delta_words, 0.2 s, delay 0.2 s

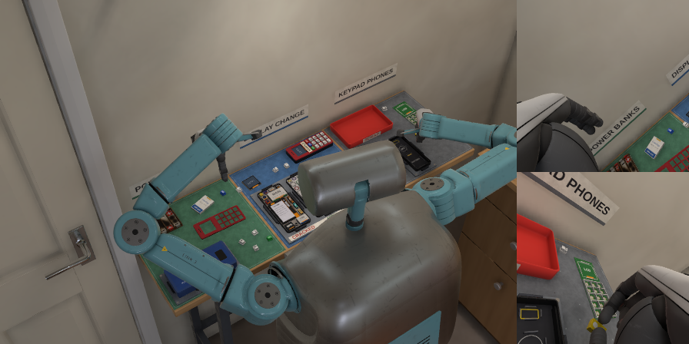R 444 1511 1501, 2 98 19, 19 -19 96, 2, tips 18 34 106, 19 57 108, 6 44 65. L -163 1228 1142, 0 100 0, 53 0 -85, 96, tips 15 12 123, 21 -106 124, 4 -106 125. Base. Camera 1551, -3 74 67, 100 4 0

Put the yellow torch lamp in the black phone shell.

R left 28 up 2 away 3 tipaway 2 ccw 18 close 2t501503498i500497498m500500500 L right 0
